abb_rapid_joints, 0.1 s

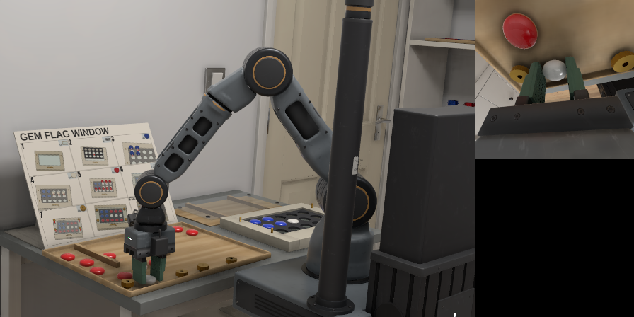R joints -51 30 116 0 35 55, 315 317 24, 0 0 -100, -6 -100 0, 32. Torso joints 471. Base. Camera -876 1196 561, 72 -67 -18, -67 -74 7
MoveAbsJ [-51.2,29.7,115.8,0.2,34.7,54.6], vmax, fine, tool0;
g_MoveTo 31.6;
Set_torso [470.9];
Set_base [0.0,0.0,0.0];

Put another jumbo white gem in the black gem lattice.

MoveAbsJ [-50.8,25.5,116.2,0.2,38.4,54.2], vmax, fine, tool0;
g_MoveTo 27.0;
Set_base [-0.1,0.0,0.0];
